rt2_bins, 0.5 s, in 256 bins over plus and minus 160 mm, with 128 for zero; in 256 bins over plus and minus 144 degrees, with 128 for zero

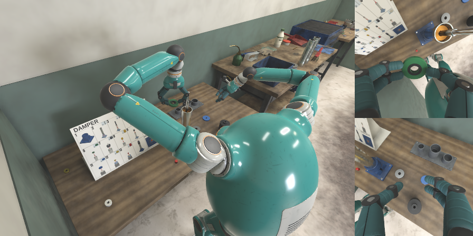R 488 -207 247, 39 41 -82, 71 -71 -1, 44, tips 0 -31 146, 12 30 147, -12 30 147. L 386 170 389, 0 1 -100, -32 -95 -1, 42, tips 0 32 130, 12 -27 130, -12 -27 131. Base. Camera -243 507 921, 65 -38 -66, -47 -88 5

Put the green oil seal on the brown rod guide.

0 128 128 128 128 128 128 165 128 128 128 128 128 128 128 128 128 155 56 156 128 128 119 201 128 128 128 128 128 128 128 128 128 128 128 128
